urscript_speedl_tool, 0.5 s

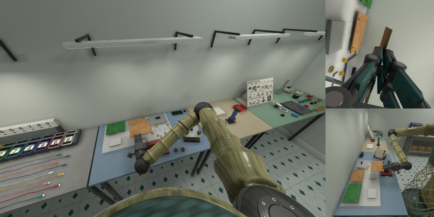R -184 673 487, -30 14 94, -5 -99 13, 4. Base. Camera 829, 0 64 77, 100 0 0

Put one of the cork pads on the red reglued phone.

speedl(in_tool([-0.126, -0.039, -0.168, -0.14, 0.00, 0.00]), a=5)
rq_move(255)
set_base([0.000, 0.000, 0.000])
